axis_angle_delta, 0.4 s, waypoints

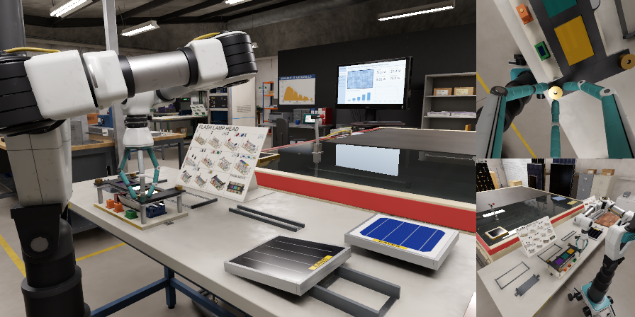R 222 166 99, 0 1 -100, 88 -48 -1, 32, tips 0 -22 199, 19 11 200, -20 11 200. Base. Camera 181 -804 374, 33 93 -18, 94 -34 -2

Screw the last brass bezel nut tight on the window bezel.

position: 0.0 0.0 0.1; rotation: 0.00 0.00 1.00 60.6; gripper: 3.2; index: 0.0 0.0 0.0; middle: 0.1 -0.1 -0.1
base: 0.0 0.0 0.0
